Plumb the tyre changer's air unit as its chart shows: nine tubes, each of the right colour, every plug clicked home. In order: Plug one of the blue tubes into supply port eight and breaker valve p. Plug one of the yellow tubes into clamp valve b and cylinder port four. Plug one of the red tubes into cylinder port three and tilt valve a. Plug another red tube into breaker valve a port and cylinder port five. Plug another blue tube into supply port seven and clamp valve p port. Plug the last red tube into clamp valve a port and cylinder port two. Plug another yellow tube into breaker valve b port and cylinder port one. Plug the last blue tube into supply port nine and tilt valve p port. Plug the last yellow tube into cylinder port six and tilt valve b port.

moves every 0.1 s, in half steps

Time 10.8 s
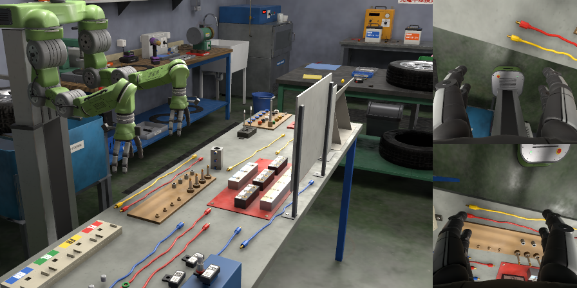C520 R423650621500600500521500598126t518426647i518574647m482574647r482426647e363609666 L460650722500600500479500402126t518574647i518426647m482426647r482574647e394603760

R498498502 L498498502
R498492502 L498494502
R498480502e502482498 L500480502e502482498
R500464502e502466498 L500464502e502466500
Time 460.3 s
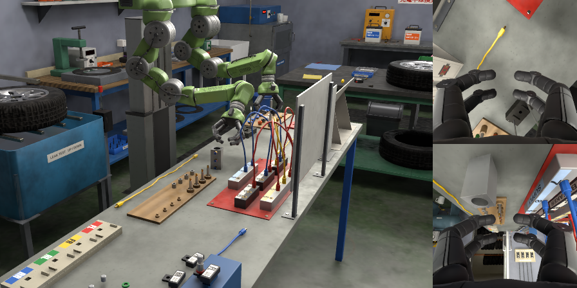C520 R510652678472568433592501462027t518479630i518521631m482522631r482478631e451611729 L561644759504597476401500485027t518522630i518478630m482478630r482522630e494600813

R542522561482470506500 L508498518510506500500
R532518550485474505500 L507500516510504500500
R523514536489482502500 L504500511508502500500
R510508519496490501500 Le517540489
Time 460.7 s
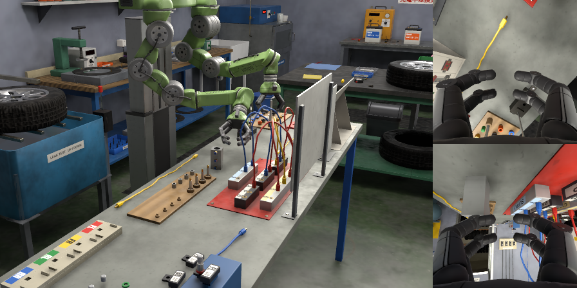C520 R518655688482559421598501478027t518479630i518521631m482522631r482478631e452614731 L563645762502598482401500488027t518522630i518478630m482478630r482522630e496599812

Le514542493
Le514542493
Le514542493
Le514542493
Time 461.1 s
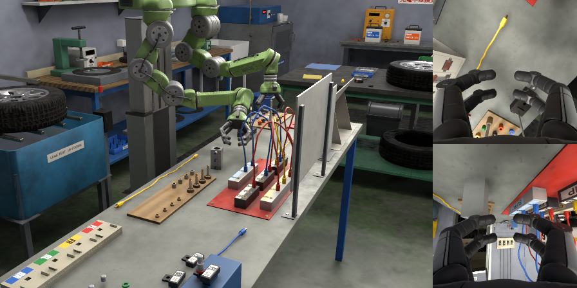C520 R519656689484558420598501481027t518479630i518521631m482522631r482478631e452614731 L563644762503598483401500488027t518522630i518478630m482478630r482522630e496599812

Le514542493
L500500500
L498500500
L498500500
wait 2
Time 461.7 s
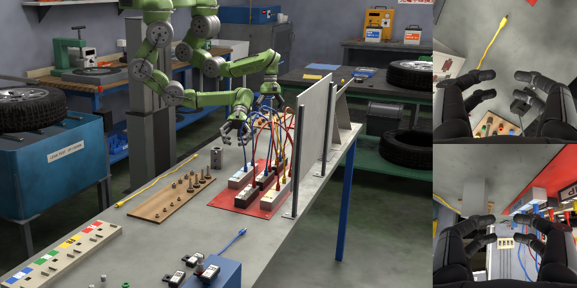C520 R519656689484558420598501481027t518479630i518521631m482522631r482478631e452614731 L563645762502598483401500488027t518522630i518478630m482478630r482522630e496599811

hold
B501505500
B502515500
B503526500
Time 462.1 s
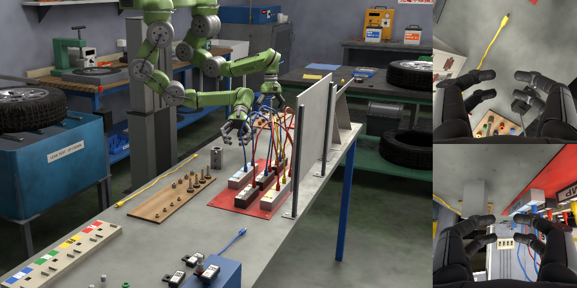C520 R520656691484559421598501481027t518479630i518521631m482522631r482478631e454614733 L564644764503599483401501488027t518522630i518478630m482478630r482522630e498599814

R504498509498500500500 B504536500
B505545499
B506552499
B507556500
